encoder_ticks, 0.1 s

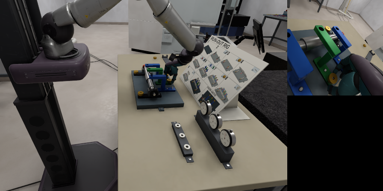R joints 20 63 21 71 15 66 -125, 574 17 912, 0 -1 -100, -34 94 -1, 17, tips 14 25 124, 16 71 125, 7 44 77, -10 41 68, -21 39 62. Torso joints 774. Base. Camera 241 -739 1331, 20 81 -55, 98 -22 4
2272,2764,2281,2858,2218,2798,620,17,14,25,124,16,71,125,7,44,77,-10,41,68,-21,39,62,774,0,0,2048

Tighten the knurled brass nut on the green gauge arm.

2272,2764,2282,2858,2218,2797,620,12,-1,30,124,30,66,125,7,44,77,-10,41,67,-21,39,62,774,0,0,2048
